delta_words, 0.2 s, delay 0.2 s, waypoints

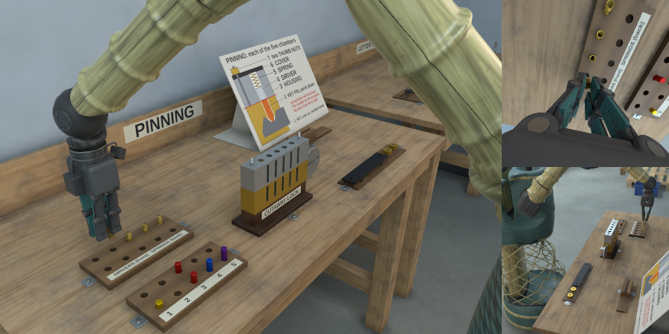R -285 486 691, 1 100 0, 77 0 -64, 11. Camera 564, 0 46 89, 100 1 0

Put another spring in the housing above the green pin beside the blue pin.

R right 55 up 62 away 25 tipnear 1 close 3
